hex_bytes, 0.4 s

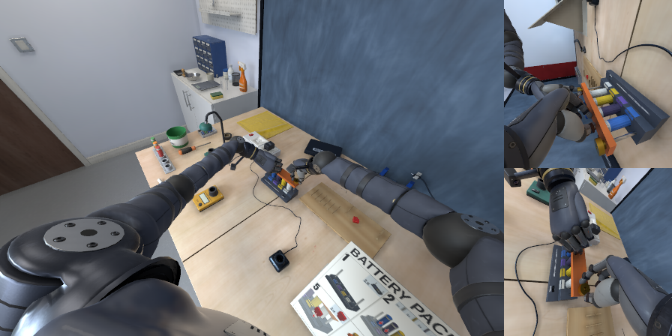R 193 566 486, 0 100 0, -19 0 98, 2, tips 3 33 125, 27 56 125, 7 45 69, -10 41 62, -22 40 56. L 120 573 563, 68 60 42, -53 1 85, 1, tips 15 -35 124, 16 -59 126, 7 -43 74, -9 -40 66, -22 -39 60. Base. Head 29 46. Camera 686, 0 71 70, 100 0 0

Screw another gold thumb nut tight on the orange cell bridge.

7FC801805800800800FFF84E8047DF7C78147F980080080080080080080080080080A7FE804800800800F7C800800800800800800800800800800800800800800800800800800800800
